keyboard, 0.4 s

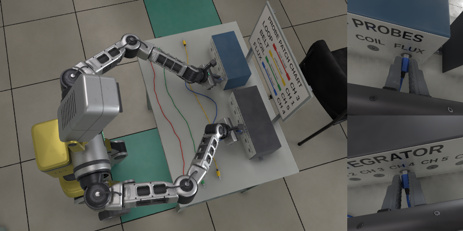R 360 1377 444, 67 71 23, 33 0 -94, 14. L 282 1379 710, 72 66 22, 29 0 -96, 14. Base. Camera 1444, 4 94 35, 100 -5 0

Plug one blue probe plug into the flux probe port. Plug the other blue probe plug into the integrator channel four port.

R> a1 z13 L> z13
